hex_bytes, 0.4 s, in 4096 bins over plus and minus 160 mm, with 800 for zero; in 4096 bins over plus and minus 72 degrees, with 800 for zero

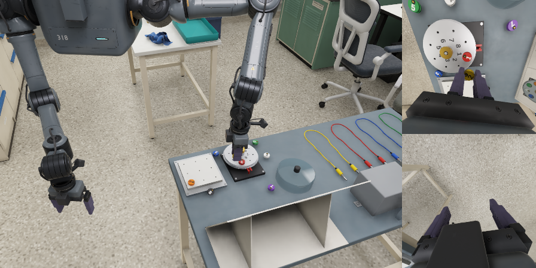R -411 860 597, 0 100 0, -100 0 6, 94. L 141 797 793, 0 100 0, 8 0 -100, 23. Base. Camera 1717, 1 66 75, 100 -1 0

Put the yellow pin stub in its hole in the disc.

8008008008008008000007BF6D987D800800800FFF800800800
